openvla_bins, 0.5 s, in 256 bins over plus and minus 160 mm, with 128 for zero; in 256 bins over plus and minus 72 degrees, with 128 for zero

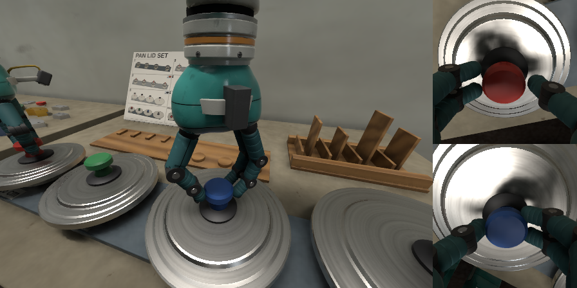R 1 57 208, -1 88 48, 93 -16 32, 31, tips 0 -24 145, 12 23 146, -12 25 146. L -386 -3 318, -1 87 49, 81 29 -51, 43, tips 0 31 145, 12 -30 147, -12 -29 147. Base. Head 19 29. Camera 235, 0 -87 -49

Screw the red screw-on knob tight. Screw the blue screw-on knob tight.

127 128 128 128 153 142 33 128 128 128 128 128 128 128 128 128 128 128 128 128 136 133 39 128 124 128 128 132 128 128 131 128 128 128 128 128 128
